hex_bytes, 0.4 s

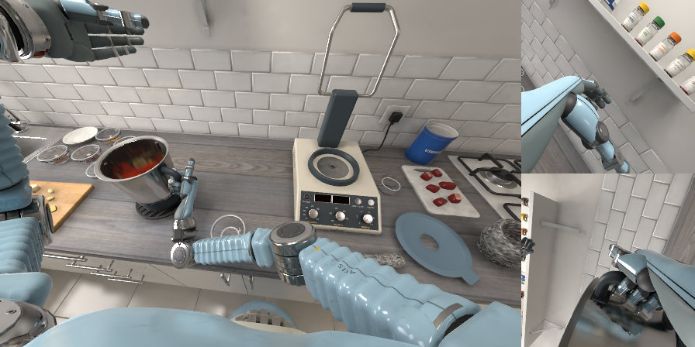R -282 372 350, -85 -46 27, 35 -9 93, 0, tips 56 138 64, 24 68 57, 5 65 54, -13 61 47, -31 72 58. L -232 52 425, 84 14 52, 54 -14 -83, 108, tips 16 -23 126, 25 -155 127, 7 -155 127, -11 -156 122, -28 -156 103. Camera 549, 0 74 67, 100 0 0

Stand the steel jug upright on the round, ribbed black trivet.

7B38047DC7EB73E7F9FFF80D7FD8027FF80582E8017F78218067FB8408007FE8168008007FF800800800000800800800800800800800800800800800800800800800
